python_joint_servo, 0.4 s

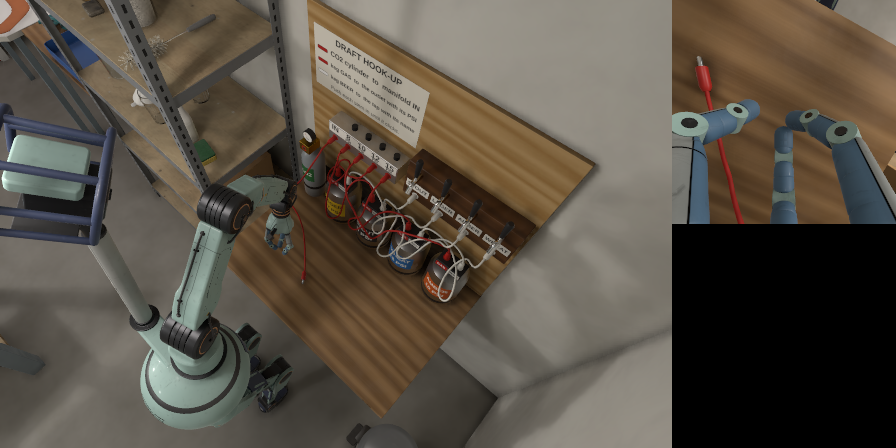R joints -16 28 104 -5 62 -65, 360 101 87, -36 -14 -92, 5 98 -17, 20, tips 0 -34 146, 9 5 147, -9 5 147. Torso joints 227. Base. Camera 4 -505 1444, 36 33 -87, 68 -74 0
arm.servo_j([-0.282, 0.488, 1.811, -0.095, 1.074, -1.143])
arm.gripper.move(0.020)
arm.move_thumb(0.000, -0.034, 0.146)
arm.move_index(0.009, 0.005, 0.147)
arm.move_middle(-0.009, 0.005, 0.147)
torso.move(0.227)
base.move(0.000, 0.000, 0.000)

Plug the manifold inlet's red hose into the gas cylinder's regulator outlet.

arm.servo_j([-0.148, 0.492, 1.862, -0.183, 1.051, -1.728])
arm.move_thumb(0.000, -0.033, 0.146)
